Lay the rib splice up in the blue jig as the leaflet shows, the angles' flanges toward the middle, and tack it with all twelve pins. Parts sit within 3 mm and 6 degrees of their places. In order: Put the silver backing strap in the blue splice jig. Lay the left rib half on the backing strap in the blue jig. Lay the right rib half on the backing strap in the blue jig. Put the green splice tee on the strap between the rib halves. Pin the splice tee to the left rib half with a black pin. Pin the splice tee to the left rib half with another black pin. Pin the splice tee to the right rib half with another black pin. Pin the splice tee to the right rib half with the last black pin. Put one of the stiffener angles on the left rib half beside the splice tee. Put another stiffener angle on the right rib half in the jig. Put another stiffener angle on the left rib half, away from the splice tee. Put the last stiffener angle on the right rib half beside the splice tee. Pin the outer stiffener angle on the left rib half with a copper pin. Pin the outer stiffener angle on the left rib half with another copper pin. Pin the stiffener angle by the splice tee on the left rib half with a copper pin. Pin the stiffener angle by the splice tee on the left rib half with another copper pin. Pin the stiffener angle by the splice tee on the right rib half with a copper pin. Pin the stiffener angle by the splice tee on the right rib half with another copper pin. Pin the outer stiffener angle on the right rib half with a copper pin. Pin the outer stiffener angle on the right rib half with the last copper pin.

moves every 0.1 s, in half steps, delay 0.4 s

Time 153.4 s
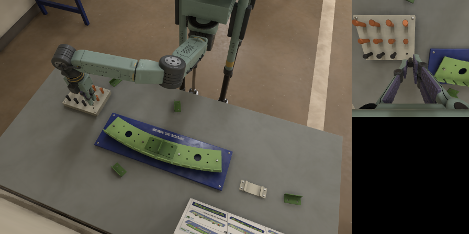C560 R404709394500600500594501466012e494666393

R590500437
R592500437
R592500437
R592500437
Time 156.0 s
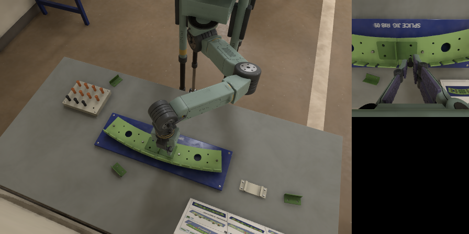C560 R486714341500600500594500466012e556676393

R500512500
R500510500
R500510500
R500512500
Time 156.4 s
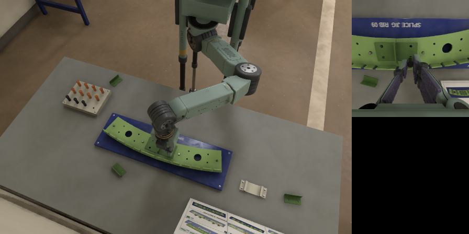C560 R486717341502600499594498466012e557676393

R500512500
R500510500
R500506500
hold
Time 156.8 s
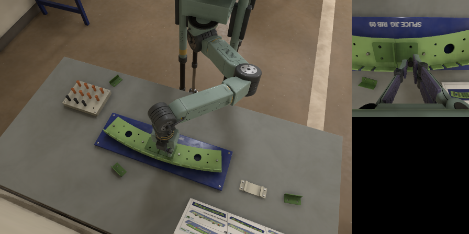C560 R486719341502600499594498466012e557677392

hold
R500502500500500500510
R500500500500500500511
hold
hold
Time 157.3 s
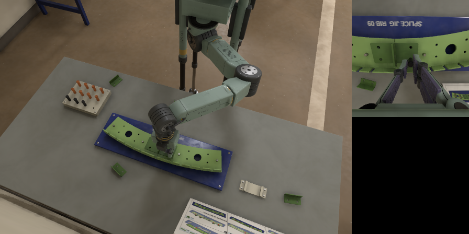C560 R486721341501600499594498466012e558678392

hold
hold
hold
R500476500
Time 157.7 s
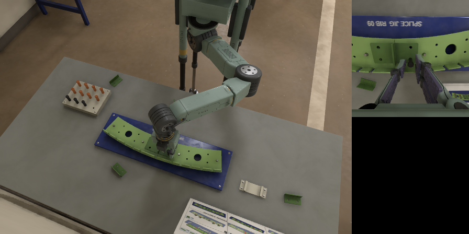C560 R486721341502600499594498466023e558678392

R492456504
R463458523
R433476544
R414490557
R408496559e448482490
R410500559
